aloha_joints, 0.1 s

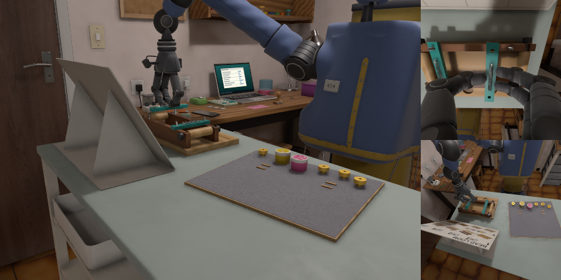R joints 143 43 -136 113 -70 30 -113, 687 -324 108, 0 1 -100, -10 -99 -1, 15, tips 0 -19 159, 15 18 160, -15 18 160. Torso joints 453. Base. Camera 1281 590 319, -62 -73 -29, -76 65 0
[2.488, 0.742, -2.380, 1.980, -1.213, 0.531, -1.974, 0.10, 0.000, -0.019, 0.159, 0.015, 0.018, 0.160, -0.015, 0.018, 0.160, 0.453, 0.000, 0.000, 0.000]

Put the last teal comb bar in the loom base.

[2.501, 0.759, -2.408, 1.970, -1.229, 0.526, -2.068, 0.00, 0.000, -0.015, 0.156, 0.015, 0.014, 0.158, -0.015, 0.014, 0.158, 0.453, 0.000, 0.000, 0.000]
